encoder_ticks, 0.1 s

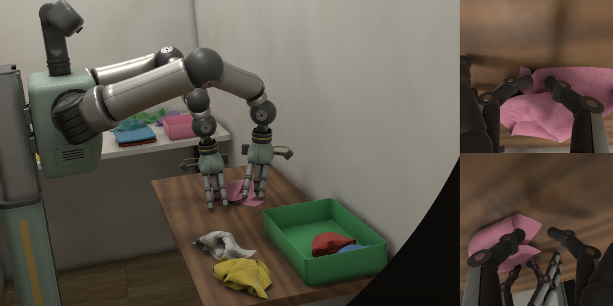R joints 112 24 -126 88 -64 28 -87, 566 -165 58, -11 7 -99, -51 -86 0, 29, tips 0 -24 145, 23 103 129, 0 23 146, -23 103 129. L joints 101 2 -109 98 -69 4 82, 462 -56 17, 7 -1 -100, 25 97 0, 16, tips 0 20 143, 23 -87 141, 0 -14 145, -23 -90 139. Torso joints 648. Base. Camera -4 -1859 686, 27 92 -27, 95 -30 -9
3320,2325,616,3046,1321,2369,1053,29,0,-24,145,23,103,129,0,23,146,-23,103,129,3200,2066,803,3166,1261,2094,2977,16,0,20,143,23,-87,141,0,-14,145,-23,-90,139,648,0,0,2048

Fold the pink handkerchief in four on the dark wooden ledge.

3320,2325,616,3045,1321,2369,1052,29,0,-24,145,23,103,130,0,22,146,-23,104,129,3195,2069,801,3167,1267,2090,2976,21,0,20,144,23,-98,133,0,-19,146,-23,-98,132,647,0,0,2048
